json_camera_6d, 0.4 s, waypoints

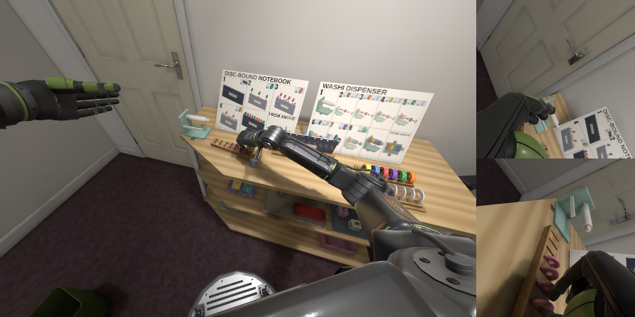R 37 -49 730, 10 28 96, -86 -46 22, 4, tips 15 33 124, 16 60 125, 6 44 74, -10 40 66, -21 40 59. L -287 -158 363, 78 -29 55, 62 28 -73, 96, tips 15 12 123, 21 -106 124, 4 -106 125, -13 -107 122, -28 -104 102. Base. Camera 545, 0 -69 -73
{"right": {"position": [0.037, -0.049, 0.730], "rotation": [-0.504, 0.842, -0.194, -0.858, -0.462, 0.224], "gripper": 0.004, "thumb": [0.015, 0.033, 0.124], "index": [0.016, 0.060, 0.125], "middle": [0.006, 0.044, 0.074], "ring": [-0.010, 0.040, 0.066], "little": [-0.021, 0.040, 0.059]}, "left": {"position": [-0.287, -0.158, 0.363], "rotation": [-0.063, -0.915, -0.398, 0.623, 0.275, -0.732], "gripper": 0.096, "thumb": [0.015, 0.012, 0.123], "index": [0.021, -0.106, 0.124], "middle": [0.004, -0.106, 0.125], "ring": [-0.013, -0.107, 0.122], "little": [-0.028, -0.104, 0.102]}, "base": [0.000, 0.000, 0.000]}

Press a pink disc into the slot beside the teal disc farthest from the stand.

{"right": {"position": [0.038, -0.045, 0.734], "rotation": [-0.504, 0.842, -0.193, -0.858, -0.463, 0.223], "gripper": 0.003, "thumb": [0.015, 0.035, 0.124], "index": [0.016, 0.058, 0.126], "middle": [0.006, 0.044, 0.074], "ring": [-0.010, 0.040, 0.065], "little": [-0.021, 0.040, 0.059]}, "left": {"position": [-0.287, -0.158, 0.363], "rotation": [-0.062, -0.916, -0.398, 0.623, 0.276, -0.732], "gripper": 0.096, "thumb": [0.015, 0.012, 0.123], "index": [0.021, -0.106, 0.124], "middle": [0.004, -0.106, 0.125], "ring": [-0.013, -0.107, 0.122], "little": [-0.028, -0.104, 0.102]}, "base": [0.000, 0.000, 0.000]}
